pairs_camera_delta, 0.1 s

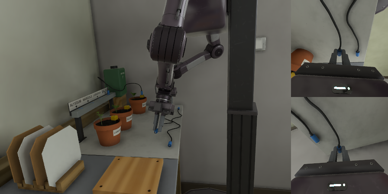R 175 38 1304, 20 79 58, -91 -8 41, 14. L 54 144 824, -20 97 -11, 85 11 -52, 14. Base. Camera 1165, -8 -97 -21

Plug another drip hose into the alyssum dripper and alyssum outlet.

R: position x=-19 y=-16 z=-22 rotation rx=-0.9 ry=+3.0 rz=+6.6 grip=-14 | L: position x=-19 y=-32 z=+4 rotation rx=+5.8 ry=-6.7 rz=+1.3 grip=-14 | base forward=+0 left=+0 turn_left=+0.0
